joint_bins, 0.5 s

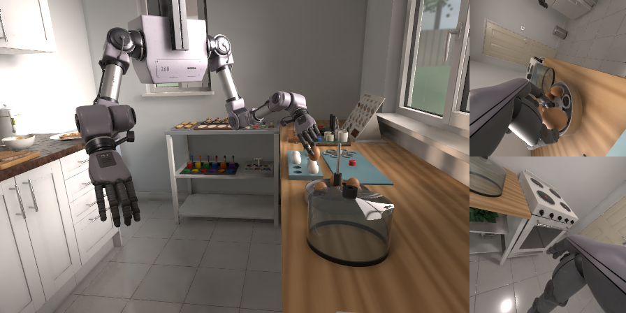R joints 22 23 85 23 -71 -2, 592 -425 986, 0 0 -100, 100 0 0, 96, tips 15 -12 123, 26 105 124, 5 106 125, -16 106 122, -40 102 103. L joints 10 9 106 26 -67 -63, 571 281 992, 48 25 -84, -56 83 -7, 23, tips 14 -20 124, 23 -72 125, 5 -45 63, -12 -42 56, -28 -40 51. Torso joints 575. Base. Camera 1246 -578 1276, -78 57 -27, 60 80 -4

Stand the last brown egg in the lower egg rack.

128 128 128 128 128 128 255 128 128 128 128 128 128 128 128 128 128 128 128 128 128 128 177 118 45 174 127 41 21 128 128 128 128 128 128 128 128 128 128 128 128 128 128 128 128 128 128 128
